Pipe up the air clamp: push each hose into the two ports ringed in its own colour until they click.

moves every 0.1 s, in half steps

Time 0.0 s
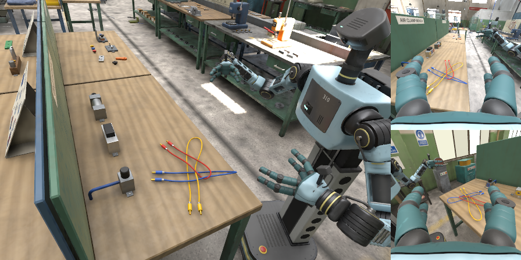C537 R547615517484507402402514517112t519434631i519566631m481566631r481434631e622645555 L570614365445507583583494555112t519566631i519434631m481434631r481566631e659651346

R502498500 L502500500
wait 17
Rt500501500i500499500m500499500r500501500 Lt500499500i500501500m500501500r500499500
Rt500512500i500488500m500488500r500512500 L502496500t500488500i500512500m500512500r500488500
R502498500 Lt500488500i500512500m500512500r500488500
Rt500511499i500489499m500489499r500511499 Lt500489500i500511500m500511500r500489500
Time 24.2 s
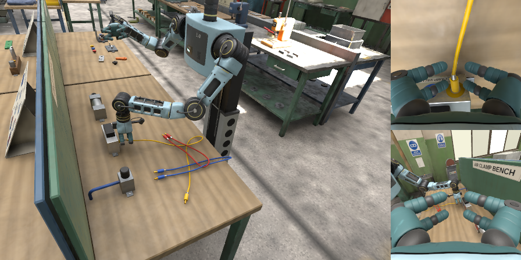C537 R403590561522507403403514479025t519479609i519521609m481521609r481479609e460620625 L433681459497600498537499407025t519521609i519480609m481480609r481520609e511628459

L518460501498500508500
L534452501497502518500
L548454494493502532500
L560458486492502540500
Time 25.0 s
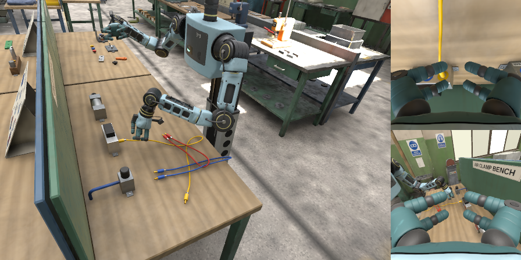C537 R404590561522507403403514479025t519479609i519521609m481521609r481479609e459620625 L449669452464593488535502406025t519521609i519480609m481480609r481520609e541636451

L615484422484502505500e623474459
L617494415484500495500e611466460
L615508412482500489500e605458464
L613522410479500487500e597452466
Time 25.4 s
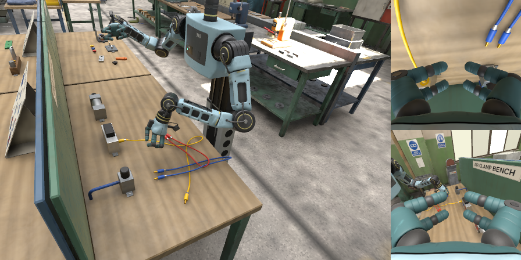C537 R404590561522507403403514479025t519479609i519521609m481521609r481479609e459620625 L467668438465592480534493406025t519521609i519480609m481480609r481520609e560631445

L601534418482500489500
L587542431488500490500
L566542449492500494500
L545538466
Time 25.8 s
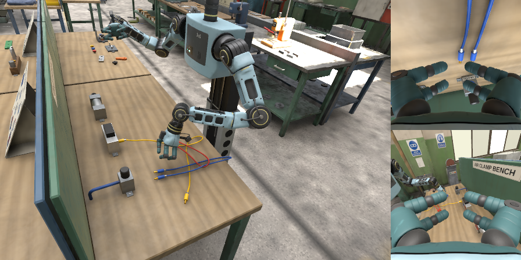C537 R404590561522507403403514479025t519479609i519521609m481521609r481479609e459620625 L481675427469592474533485407025t519521609i519480609m481480609r481520609e573623441

L525526481
L514514491
hold
hold
hold
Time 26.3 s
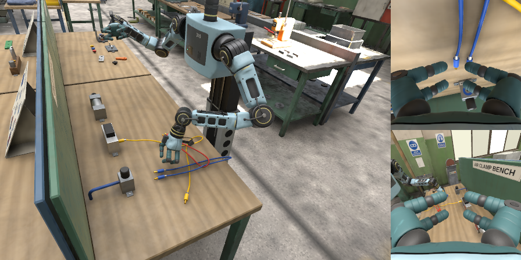C537 R404590561522507403403514479025t519479609i519521609m481521609r481479609e459620625 L483678426470592473534484407025t519521609i519480609m481480609r481520609e576622441

hold
hold
L502500502
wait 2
L500506500508500492500
L498512496517498481500
L498520494525498471500
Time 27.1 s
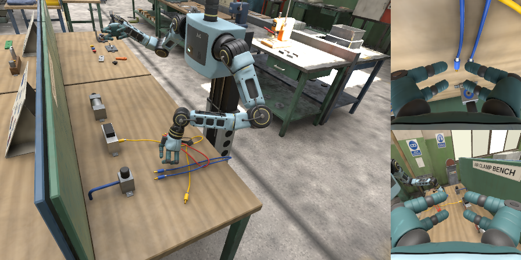C537 R404590561522507403403514479025t519479609i519521609m481521609r481479609e459620625 L483679426475594478533487407025t519521609i519480609m481480609r481520609e574622441

L498524492531498467500
L498528494533498465500
L498532496533498465500
L498538498525498473500
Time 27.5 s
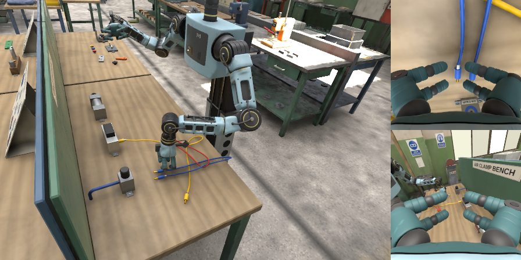C537 R403590561522507403403514479025t519479609i519521609m481521609r481479609e459620625 L483684425494600495533497406025t519521609i519480609m481480609r481520609e563625438

L498544502517500483500
L497542514508500492500
L495534524t500495500i500505500m500505500r500495500
L495524524
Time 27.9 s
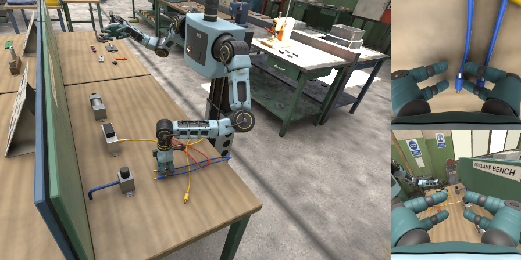C537 R404590561522507403403514479025t519479609i519521609m481521609r481479609e459620625 L482690427500600500533500406020t519518609i519482609m481482609r481518609e557627439

L497516516t500495500i500505500r500501500
Lt500495500i500505500m500505500
Lt500495500i500505500
Lt500495500i500505500m500502500
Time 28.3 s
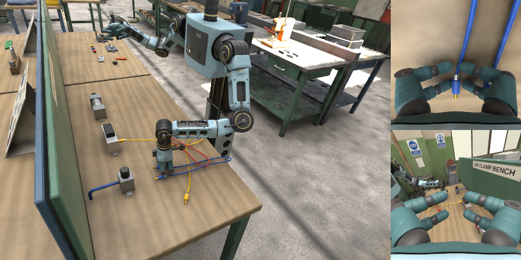C537 R404590561522507403403514479025t519479609i519521609m481521609r481479609e459620625 L481692429500600500533500406008t519512608i519488609m481486609r481519608e556628440

L502504500t500496500i500505500m500499500
Lt500496501i500505501
Lt500496501i500505501
Lt500496501i500505501m500499501
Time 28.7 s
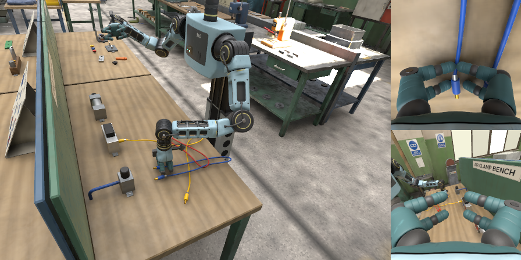C537 R404590561522507403403514479025t519479609i519521609m481521609r481479609e459620625 L481691429500600500533500406000t519508609i519492609m481485609r481520608e556628440

L502502500t500501500i500505500
L502496500t500497497i500505496m500506497r500495498
L502486500498500504500t500493495i500510492m500511493r500489494
L504460500490500512500t500490493i500513488m500514490r500485491e528494501
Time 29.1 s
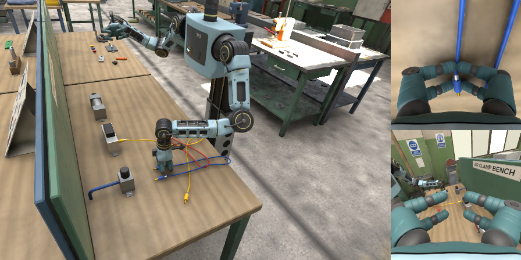C537 R403590561522507403403514479025t519479609i519521609m481521609r481479609e459620625 L481690429499600500533500406000t519508609i519494609m481490607r481515606e557628440

L504436500483500521500t500490493r500489493
L506424502479500527500i500513489m500509494r500491495
L506428504479500527500t500492495i500510492m500506497r500495498
L504450502485500521500t500494496i500507494m500503498r500498499
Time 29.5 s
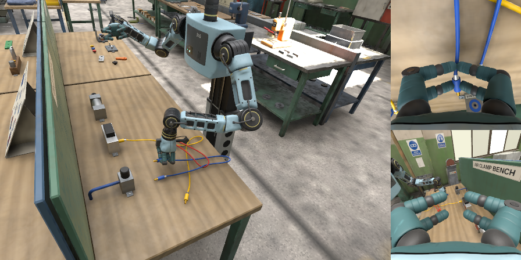C537 R404590561522507403403514479025t519479609i519521609m481521609r481479609e459620625 L481679429486598489533494406000t519508609i519493610m481490607r481514607e565626439

L502472500t500496498i500505497m500501500r500501501
hold
Li500505496
hold
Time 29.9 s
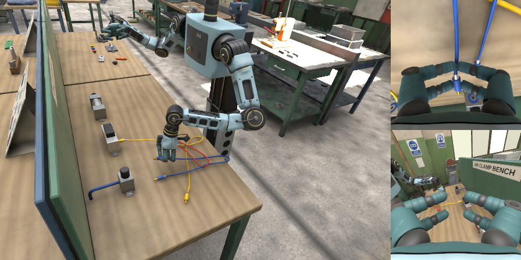C537 R403590561522507403403514479025t519479609i519521609m481521609r481479609e459620625 L481677429483598486534493406000t519508610i519493610m481489608r481515608e567624439

hold
L503504526498500502500
L504510552498500504500
L499516590496500512500
L492518618497500522500
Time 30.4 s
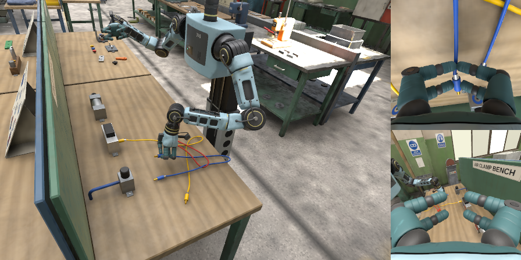C537 R404590561522507403403514479025t519479609i519521609m481521609r481479609e459620625 L481678435481597485534492406000t519508610i519493610m481489608r481515608e569626441

L479514635501500528500r500499499
L469510639509500530500e509536566
L455508636515502523500e487542567
L443506630519502517500e465546567
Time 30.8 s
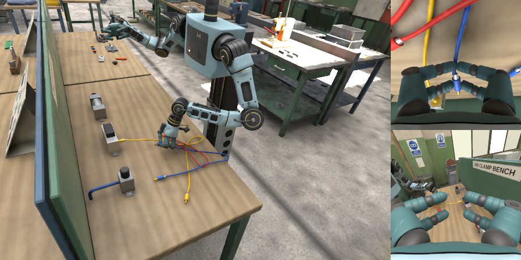C537 R404590561522507403403514479025t519479609i519521609m481521609r481479609e459620625 L477681457467593488534500406000t519508610i519493610m481489608r481515607e570631451

L429502621520502509500
L416500613518500499500
L407500594515500483500
L401498574511498468500
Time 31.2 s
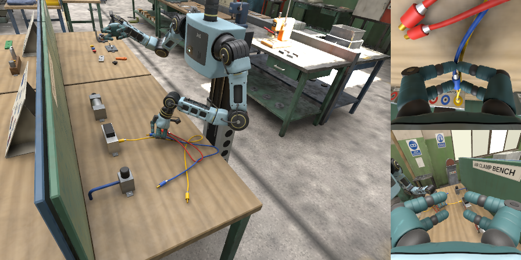C537 R404590561522507403403514479025t519479609i519521609m481521609r481479609e459620625 L464682475466594497534509407000t519508610i519493610m481490607r481515607e557639461

L396496546506498458500
L395494522502498454500
L400494496500500460500
L407496478501500470500
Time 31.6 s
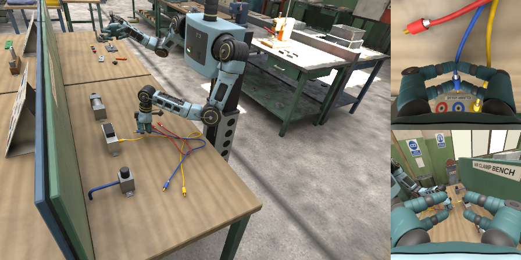C537 R403590561522507403403514479025t519479609i519521609m481521609r481479609e459620625 L447682481489599498537502407000t519508610i519493610m481490607r481514607e528638467

L427496471
L449498470
L473498481500500498500
L490500488
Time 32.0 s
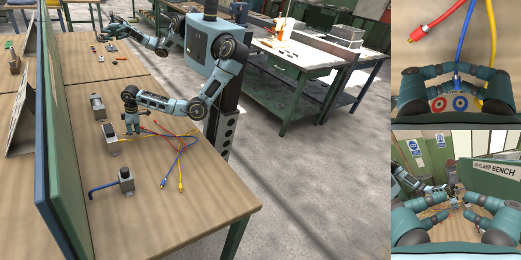C537 R403590561522507403403514479025t519479609i519521609m481521609r481479609e460620625 L437682476497600499537500407000t519508610i519493610m481490607r481514607e515633467

hold
hold
hold
L502498498
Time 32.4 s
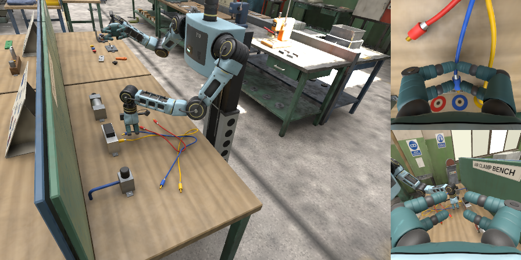C537 R403590561522507403403514479025t519479609i519521609m481521609r481479609e460620625 L436682476497600499537500407000t519508610i519493610m481490607r481514607e514632467

hold
hold
L502498498
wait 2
L498500506
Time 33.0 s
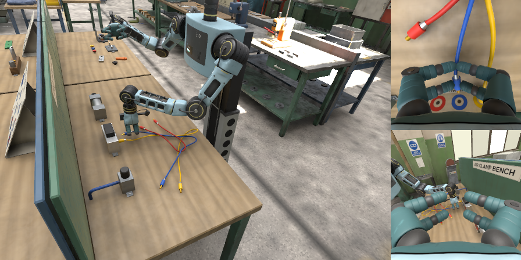C537 R403590561522507403403514479025t519479609i519521609m481521609r481479609e460620625 L436682476497600499537500407000t519508610i519493610m481490607r481514607e514632467

L497506516
L493518524500500498500
L491530526502500496500
L493536520
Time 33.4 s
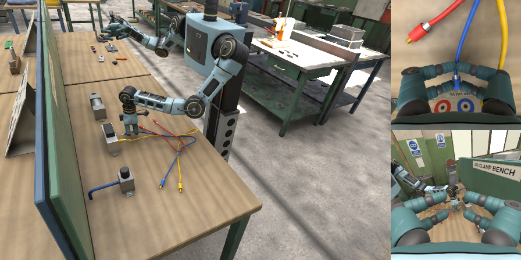C537 R403590561522507403403514479025t519479609i519521609m481521609r481479609e460620625 L435685479499600499537499407000t519508610i519493610m481490607r481514607e512632469

L495538514
L498532506t500500499i500501498m500498501r500501501
L502524502t500507500i500492499m500493502r500504502
L502516500t500512499i500487499m500490501r500506502
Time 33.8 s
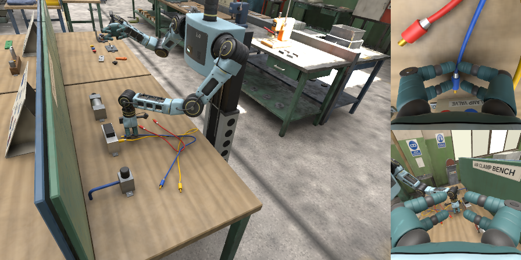C537 R403590561522507403403514479025t519479609i519521609m481521609r481479609e460620625 L434690480499600499537500407006t519512609i519490609m481486608r481516608e510631471

Lt500511500i500488500m500491501
L502506500t500509500i500492500m500494501
Lt500506500
Lm500499500
